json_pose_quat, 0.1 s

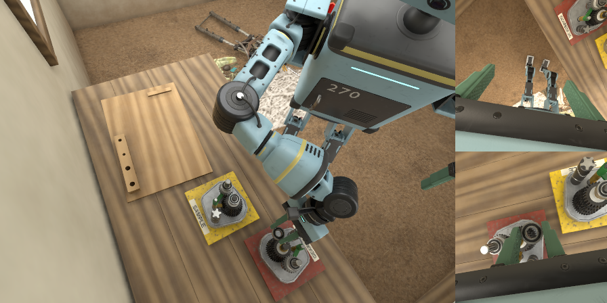R 541 -101 944, 36 -33 -87, -67 -74 0, 34. L 395 177 1181, 0 0 -100, 0 -100 0, 110. Base. Camera 724 -252 1624, -47 -9 -88, -34 93 9
{"right": {"position": [0.541, -0.101, 0.944], "rotation": [0.094, 0.902, -0.348, 0.237], "gripper": 0.034}, "left": {"position": [0.395, 0.177, 1.181], "rotation": [0.001, -1.000, -0.001, 0.001], "gripper": 0.110}, "base": [0.000, 0.000, 0.000]}

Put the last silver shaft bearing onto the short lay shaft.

{"right": {"position": [0.553, -0.071, 0.931], "rotation": [0.090, 0.902, -0.347, 0.239], "gripper": 0.000}}
